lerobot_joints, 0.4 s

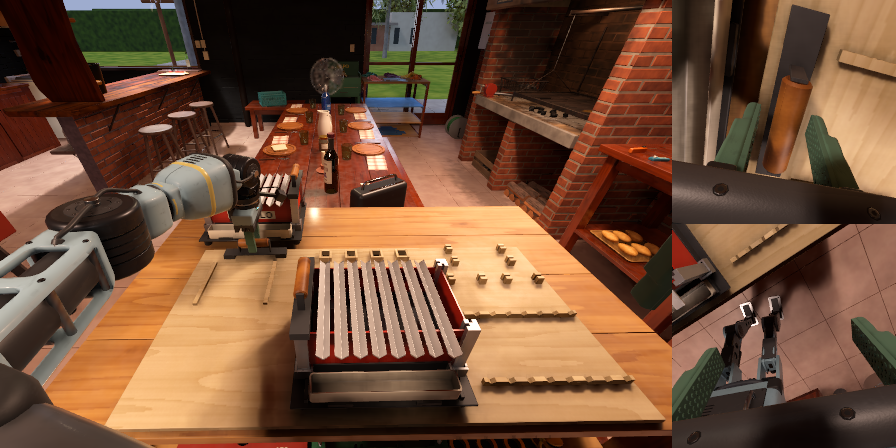R joints -12 137 42 113 -46 83 -133, 350 -253 334, 0 0 -100, 0 -100 0, 110. L joints 94 33 -92 39 -89 84 115, 610 410 57, 0 1 -100, -95 -33 0, 40. Torso joints 511. Base. Head 17 34. Camera 105 26 525, 79 24 -57, 29 -96 0
{"right_j1.pos": -11.9, "right_j2.pos": 137.4, "right_j3.pos": 42.4, "right_j4.pos": 113.0, "right_j5.pos": -45.5, "right_j6.pos": 83.0, "right_j7.pos": -133.4, "right_grip.pos": 100, "left_j1.pos": 94.2, "left_j2.pos": 33.4, "left_j3.pos": -92.2, "left_j4.pos": 39.3, "left_j5.pos": -89.2, "left_j6.pos": 84.0, "left_j7.pos": 115.0, "left_grip.pos": 36, "t1.pos": 511.4, "forward.pos": 0.0, "left.pos": 0.0, "turn_left.pos": 0.0, "pan.pos": 16.9, "tilt.pos": 34.4}

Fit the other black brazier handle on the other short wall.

{"right_j1.pos": -11.9, "right_j2.pos": 137.4, "right_j3.pos": 42.4, "right_j4.pos": 113.0, "right_j5.pos": -45.6, "right_j6.pos": 83.0, "right_j7.pos": -133.4, "right_grip.pos": 100, "left_j1.pos": 93.6, "left_j2.pos": 33.1, "left_j3.pos": -92.2, "left_j4.pos": 38.8, "left_j5.pos": -89.3, "left_j6.pos": 83.3, "left_j7.pos": 115.0, "left_grip.pos": 36, "t1.pos": 511.5, "forward.pos": 0.0, "left.pos": 0.0, "turn_left.pos": 0.0, "pan.pos": 16.9, "tilt.pos": 34.4}
